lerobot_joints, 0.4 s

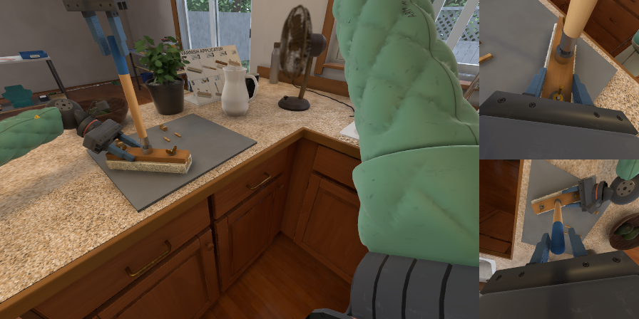R joints 134 31 -108 95 -59 95 -79, 736 -102 347, 7 -7 -100, 67 74 -1, 36. L joints 84 28 -80 86 -44 78 -73, 765 -72 59, -51 -64 -58, -78 62 0, 48. Torso joints 541. Base. Camera 137 -50 408, 68 -46 -57, -55 -83 0
{"right_j1.pos": 134.1, "right_j2.pos": 31.4, "right_j3.pos": -108.3, "right_j4.pos": 95.0, "right_j5.pos": -59.0, "right_j6.pos": 95.0, "right_j7.pos": -79.4, "right_grip.pos": 33, "left_j1.pos": 83.9, "left_j2.pos": 27.7, "left_j3.pos": -80.1, "left_j4.pos": 86.3, "left_j5.pos": -44.3, "left_j6.pos": 78.3, "left_j7.pos": -73.4, "left_grip.pos": 43, "t1.pos": 541.4, "forward.pos": 0.0, "left.pos": 0.0, "turn_left.pos": 0.0}

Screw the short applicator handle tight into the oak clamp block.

{"right_j1.pos": 128.0, "right_j2.pos": 33.2, "right_j3.pos": -100.6, "right_j4.pos": 93.5, "right_j5.pos": -58.5, "right_j6.pos": 98.7, "right_j7.pos": -118.4, "right_grip.pos": 0, "left_j1.pos": 83.9, "left_j2.pos": 27.8, "left_j3.pos": -80.1, "left_j4.pos": 86.5, "left_j5.pos": -44.4, "left_j6.pos": 78.0, "left_j7.pos": -73.2, "left_grip.pos": 34, "t1.pos": 541.4, "forward.pos": -0.1, "left.pos": 0.0, "turn_left.pos": 0.0}
